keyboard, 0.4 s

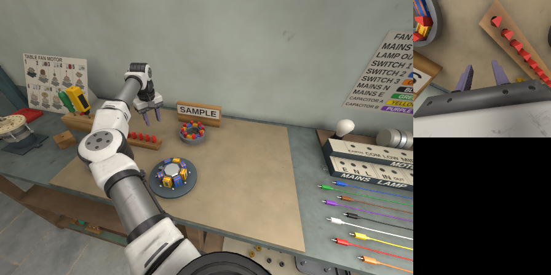R -244 465 618, -1 100 2, -76 0 -65, 42. Base. Head 14 43. Camera 552, 0 68 74, 100 0 0

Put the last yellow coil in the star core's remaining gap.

B 0 7 0.0
